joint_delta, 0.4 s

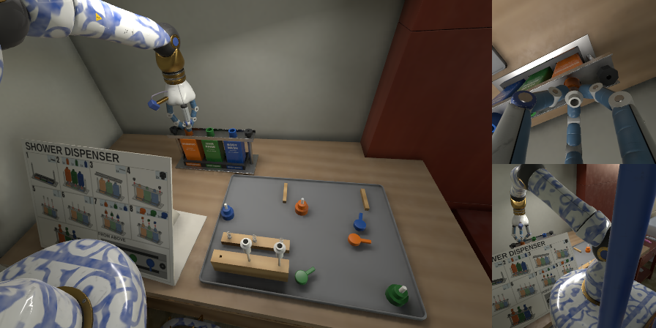R joints -19 55 -34 71 35 64 -54, 640 20 157, 1 6 -100, 82 58 5, 12, tips 0 -16 146, 14 8 146, -9 5 144. Torso joints 573. Base. Camera 77 -324 538, 71 21 -68, 20 -98 -9

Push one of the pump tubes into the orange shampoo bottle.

R502505503500501496499534t500481500i513508500m478513502 B500500500
